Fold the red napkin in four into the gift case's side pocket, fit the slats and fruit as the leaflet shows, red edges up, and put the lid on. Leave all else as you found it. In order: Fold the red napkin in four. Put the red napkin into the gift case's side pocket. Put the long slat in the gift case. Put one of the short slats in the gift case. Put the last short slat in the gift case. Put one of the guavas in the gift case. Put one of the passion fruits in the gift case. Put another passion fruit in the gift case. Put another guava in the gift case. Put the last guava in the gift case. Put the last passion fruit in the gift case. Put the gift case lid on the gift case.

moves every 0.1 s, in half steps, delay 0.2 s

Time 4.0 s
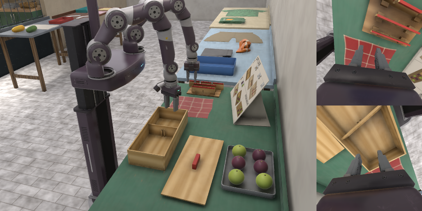C527 R511672577499600500423499563044e491548572 L547676675501600500596500473036e521554665

R543510596502468498500
R540510593502468498497
R536508585502472498500
R532506570502476498500
R521504545502484498500
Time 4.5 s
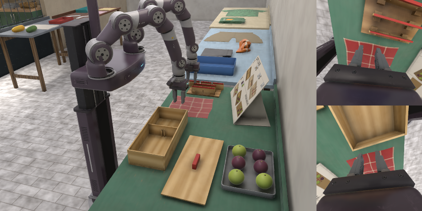C527 R522675602499600500408499539036e492556586 L547676675500600500595500469036e521555665

R510500519
R503498506502498500500 L498498498
R501498506502498500500
hold
hold
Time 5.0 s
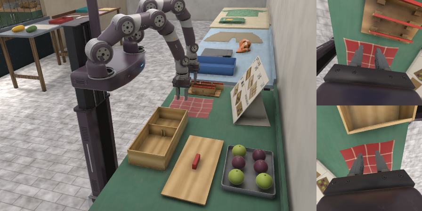C527 R525675608499600501405499532036e492560590 L547676675500600500595500469036e521555665

hold
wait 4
R496498498 L494496497
Re505492507
hold
hold
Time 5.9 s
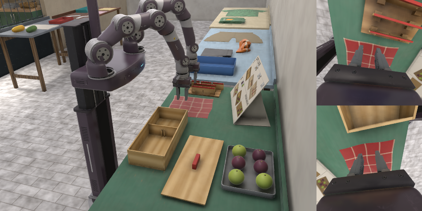C527 R525676609499600501405499532036e493559590 L547676675500600500595500469036e521555665

R498496500
R498500500 L498500498
R505522505498500498500 L502518482
R517546510 L508538467500502500500
R523566513 L511558455
R525574513 L514566451
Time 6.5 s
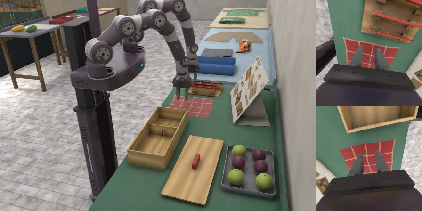C527 R526679609500600500405500532036e494564591 L547679672500600500595500469036e523558663

R517572510 L508566463
R505562505 L503560478
R500548502 L497550492
R498538500 L496540498
R498522498 L498524498
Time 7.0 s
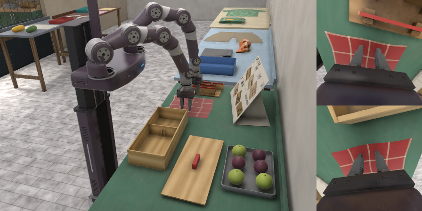C527 R531697612499600500405499532036e497583593 L550696664500600500595500468036e529574658

R498512498 L500510498
R498506498 L498506498
R498506500 L496508500500502500497
R498508500500502500497 L496512500
R498512500 L496514500500500500500
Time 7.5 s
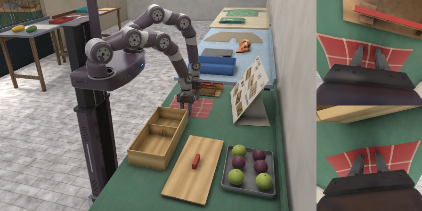C527 R531702612500600500405500532036e497587593 L550701663501600500595499468034e530577658

L496516500
hold
hold
hold
R498512498500500498503
hold
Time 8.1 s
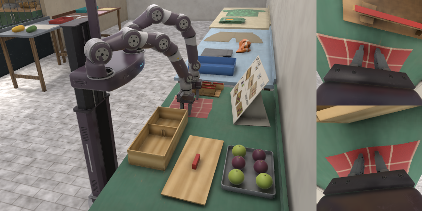C527 R531702612499600500405499532033e497587593 L550701663501600501595499468033e530578658

hold
R498508500500500500497 L498510500
R498504500500500500490 L496504498498500500494
R498502500
R498502500500500498494 L496504498500500500492
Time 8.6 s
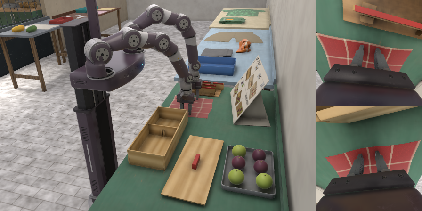C527 R531702612499600500405499532026e497587593 L550701663501600500595499468029e530577658

R498502502 L496504496
R498502502500500498493 L496504496500500500493
R500502502 L495504495
R500502502500500500495 L495504495500500502495
L495504493
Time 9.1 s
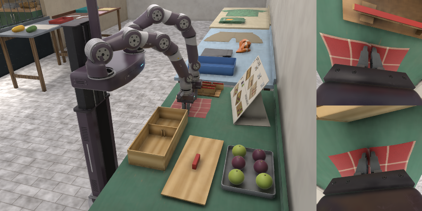C527 R531702613500600500405500532013e497587593 L550701663501600501595499468013e530577658

R500502502500500498495 L495504495498500500495
L495504495
R500502502
hold
hold
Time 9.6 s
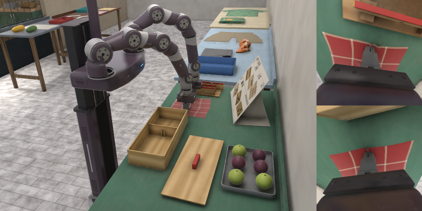C527 R532702613500600499405500532002e497587594 L550701662501600500595499468002e530577658

hold
R498478498 L496478496
R500450496 L500450498
R503426494 L504428500
R501418492 L502420500
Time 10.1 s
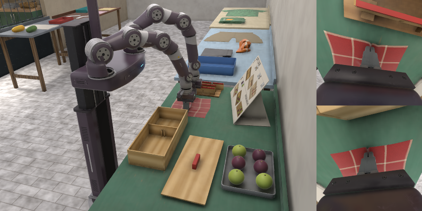C527 R532697613501600500405501532002e497582593 L551696662501600500595499468002e529572657

R501414494 L502414500
R503414494500500502500 L504414500
R503418494 L504418500
R503424494 L504424500
R501444494 L502444500
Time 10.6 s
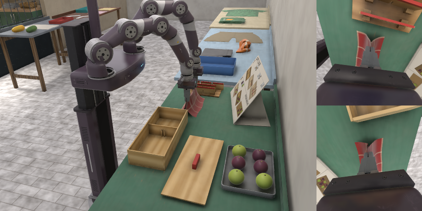C527 R533675612500600500405500532002e495563591 L552675662501600500595499468002e523554656

R498468498 L500468500
R490506501 L492504503
R481534504 L481532506
R471548509 L471548509
R462550512 L464548512
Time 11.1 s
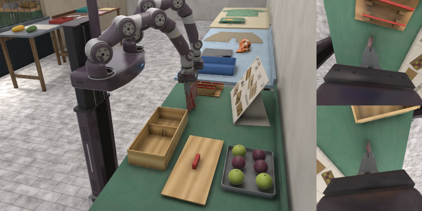C527 R532671612500600500405500532002e493560591 L551671663500600499595499468002e522550657

R454550513 L456546513
R452546513 L452546513
R450546512 L452546515
R452548515 L452546515
R452548515 L454544515
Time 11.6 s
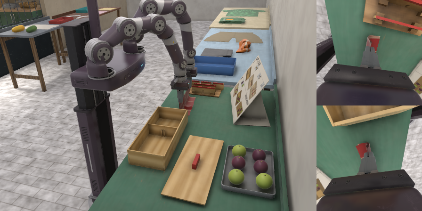C527 R521685616500600500405500532002e491567596 L540685667501600499595499468002e523560662

R450548514e494520515 L452546515e486542520
R452544515 L452544515
R454542513 L454540513
R467532510 L465530508
R479520506502500500528 L477518503500500500528
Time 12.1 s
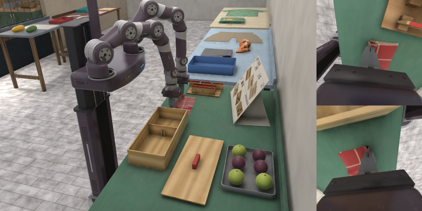C527 R509697620500600499405500532002e488575603 L528697671500600500595500468002e519571667

R490508501 L490508501
hold
L498498500
hold
hold
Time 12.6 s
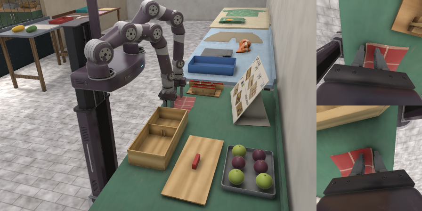C527 R506700620500600500405500532030e488578604 L526700672500600500595500468030e519573669

hold
R498468500 L498470498
R498436500 L498444496
R496412500 L497442490500492500500
R493404491 L496456483500482500504
R486418462 L496470481500472500500
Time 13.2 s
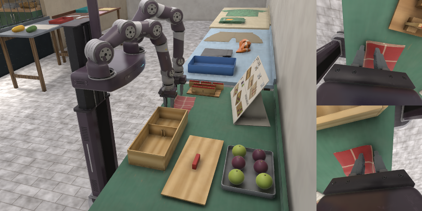C527 R507692620500600500405500532030e486567603 L526693671501600500595500469030e517565667

R476442431 L498482482500466500503
R468468408 L498488480500464500500
R464484395 L499490478500464500500
R460494393 L497490477500466500500
R460496393 L499490478500464500505
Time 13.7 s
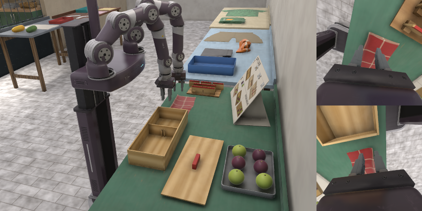C527 R501676605500600501405500532030e485551592 L525687667501600500600499497037e516560662

R458496390 L497490477500464500500
R458496390 L497490475500464500503
R458496390 L499490476500464500500
R462496391498500500500e520496418 L499490478498466500500
R462496391496500500500 L497490477498466500500
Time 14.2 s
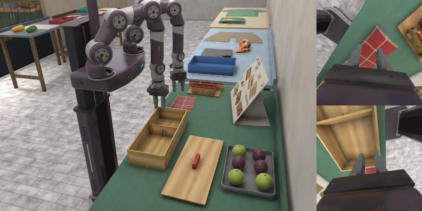C527 R491675577500600501405500532030e489548573 L525685660501600501595499530045e516558657

R460496393 L497490477500464500505
R458496392 L497490475500464500500
R458494390 L499490478500466500500
R459494388 L497490477500464500500e498494482
R460496391 L497492477500464500505
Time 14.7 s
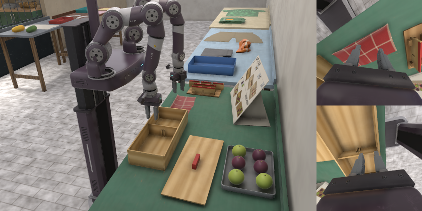C527 R482674549500600501405500532030e489547543 L525682654501600500580499560050e516556652

R458496392 L497492477500466500500e496494481
R458494390496500502500 L497490475500466500500
R460494393 L497490477498464500500e496492481
R460494393 L498490480498464500505
R458494392496500502500 L498492480500468500500e498494484
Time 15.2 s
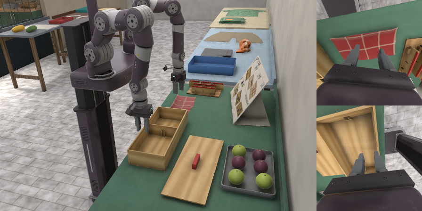C527 R472672521500600501405500532030e474545514 L524680648500600501556499583055e515554646

R460494393 L498492482500470500500e500496484
R462494395 L497496488500480500500e544494489
R462494395 L498498496500490500500e541496495
R462494395e444506461 Le534496498
R460492393 Le482502502
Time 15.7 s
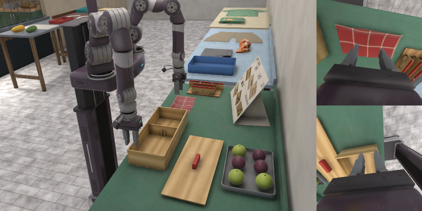C527 R462671493500600500405500532030e457545498 L524679643500600501534499594060e517552643

R462494407e455514475 Le475502505
R466492426 L496496502e490500503
R479494451 Le502500500
R490500479 Le500502498
R497498492 Le542496499
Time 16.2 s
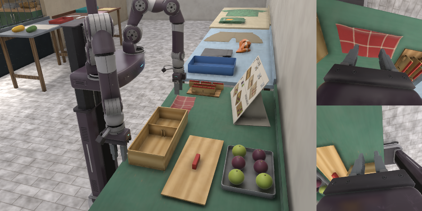C527 R453670469501600501405501532030e446548491 L524679643501600500533499594060e515553643

R496498496
R496498496
hold
hold
hold
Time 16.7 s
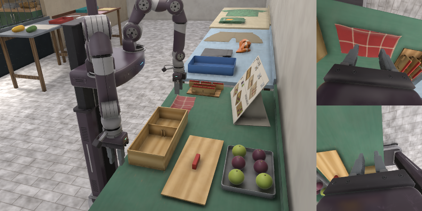C527 R453671466500600500405500532030e446548490 L524679643500600501533499594060e520552643

hold
hold
R500498504
R501498506 L502500504
hold
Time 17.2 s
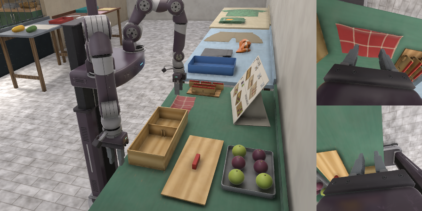C527 R452670466500600500405500532030e446548490 L524679643500600501533499594060e520552643

hold
hold
L512522501498498500500
L526546499498496500500
L528562499500496500500
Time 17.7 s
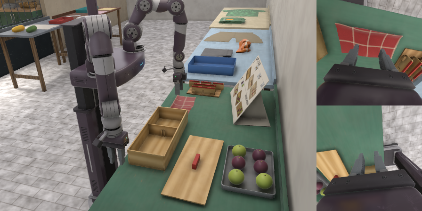C527 R453670467500600500405500532030e446548490 L526681643501600500533500595060e521554643

L522564499500496500500
L512562499
L502554500
L498534502
L498518502
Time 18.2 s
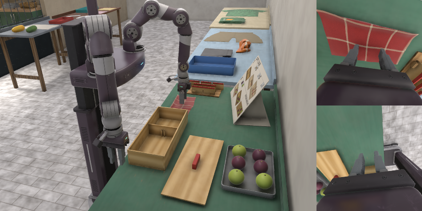C527 R453670467500600500405500532030e446548490 L531697643500600500530500595060e527571643

L500510502
L500508502
L500506502
L498506502500500498488
L500504500
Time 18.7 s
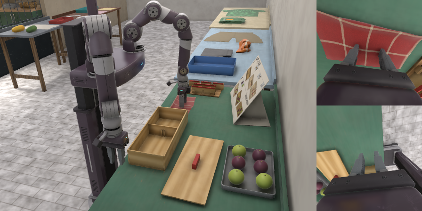C527 R453670467500600500405500532030e446548490 L531701643500600500530500595060e527574643

L500504500500500500490
L502502502500500500490
L502504502500500500490
L502504500500500500490
L502504500500500500490
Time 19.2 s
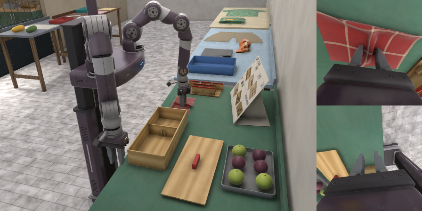C527 R453670467500600500405500532030e446548490 L531701643501600500530500595035e527574643

L504504500500500500490
L504504502500500500490
L504504502498500500491
L502504500498500500492
L502504500500500500495
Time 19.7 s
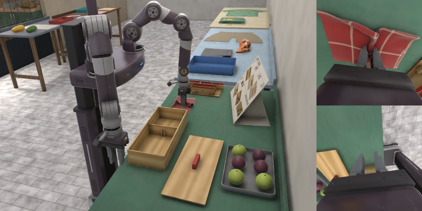C527 R453670467500600500405500532030e446548490 L532701642500600500530500595011e528574643

L502504502500500500495
hold
hold
hold
hold
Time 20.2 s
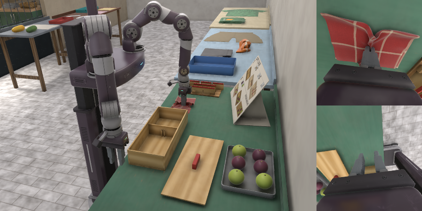C527 R453670467500600500405500532030e446548490 L532701642500600500530500595003e528574643

hold
L500476502
L500444502
L498422502
L498412504
Re500500498 L498408502e456416501
L498408500500500500500e446420498
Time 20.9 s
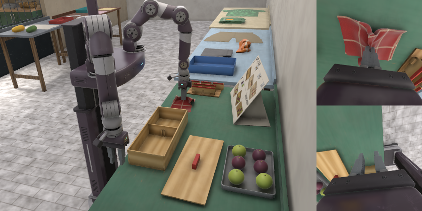C527 R453670467500600500405500532030e446548490 L532686642501600500530500595003e525560643

Re502500498 L495412493e450422494
Re500500502 L490418483e457428487
L480444461e463452470
L473470440
L468492430500502502500
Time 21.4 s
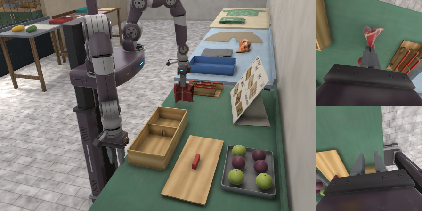C527 R453670467500600500405500532030e446548490 L530665638501600500530500595003e512541639

L466500428
L466504428500502500500
L466504428
L466504428498502500500
L466506430498502502500
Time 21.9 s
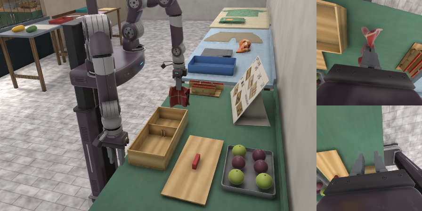C527 R453670467500600500405500532030e446547490 L522665618501600501532499595003e507540624

L470508432
L473510434
L474512433
L473514434
L475518437
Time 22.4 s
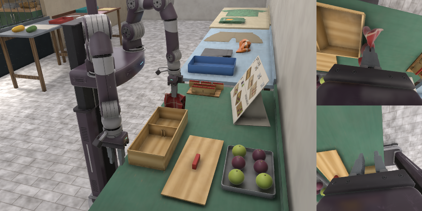C527 R453670467500600500405500532030e446547490 L515668600501600500532499595003e502543609

L477524439
L478530443
L480536449
L481540452
L483544454
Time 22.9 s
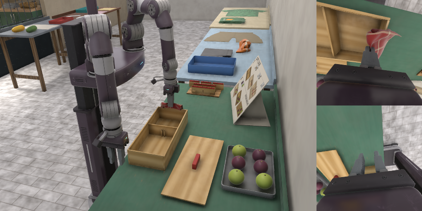C527 R453670467500600500405500532030e446547490 L509675583500600500532500595003e498551597

L483544458
L484544462
L486542466
L488542468
L489542471
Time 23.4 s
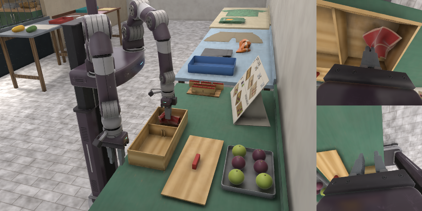C527 R453670467500600500405500532030e446547490 L505687572500600500532500595003e495563588

L491540477
L492536485
L495528493498500498522
L498516500
L498506502500500500500
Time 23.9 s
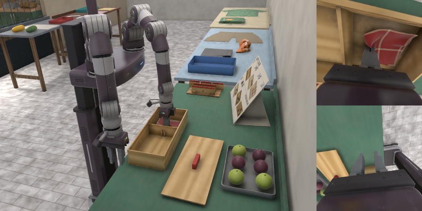C527 R453670467500600500405500532030e446547490 L503698566501600500532500595009e493574584

L500498502
hold
hold
hold
L496480498
L495460493
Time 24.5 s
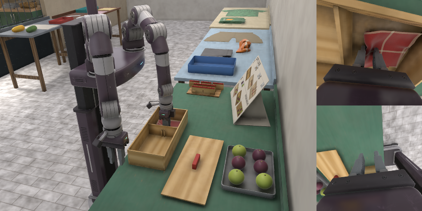C527 R453670467500600500405500532030e446547490 L503698566501600500532500595025e493574583

L497442494
L498430500
L501420506
L506416515
L519438544
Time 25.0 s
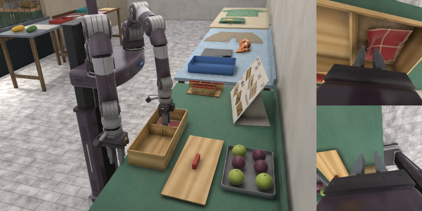C527 R453670467500600500405500532030e446547490 L503685565501600500532500595025e491560586

L535464577
L543486594
L549494600
L549500602500502500500e545494564
L547500602
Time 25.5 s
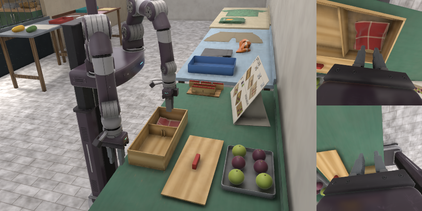C527 R453670467500600500405500532030e446547490 L511673581501600499532501595025e499549599

L546500604
L549500602502500500503
L547502602
L549500602
L549500602
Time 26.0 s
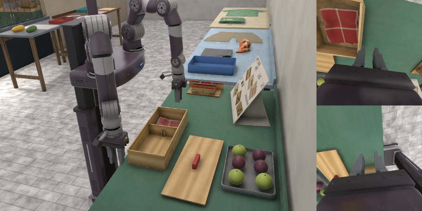C527 R453670467500600500405500532030e446548490 L524674608500600499533501594028e511549618

L546502604
L547502602
L549500602
L549500602502502498500
L549500602
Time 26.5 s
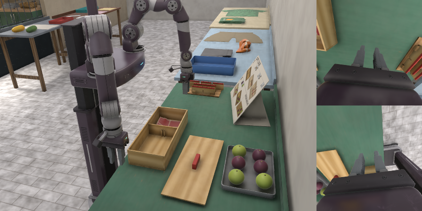C527 R453670467500600500405500532030e446548490 L537674634500600499533501594028e519550639

L549502602
L549502602
L549502602
L550500605
L549500602
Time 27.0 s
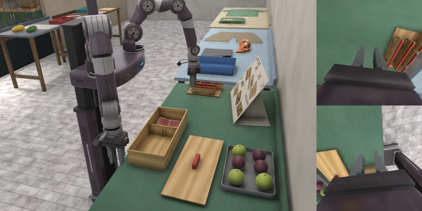C527 R453670467500600500405500532030e446548490 L550674660500600499534501594028e523554657

L549500602
L547502600
L547502600500502500503
L543500594
L537500581
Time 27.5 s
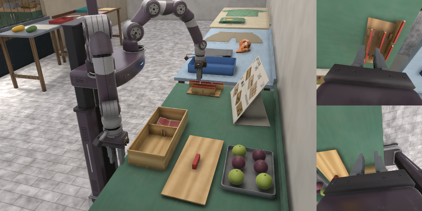C527 R453670467500600500405500532030e446548490 L563674687500600499534501594029e525563672

L524500553
L511500525502500498500
L505500513
L501500508
hold
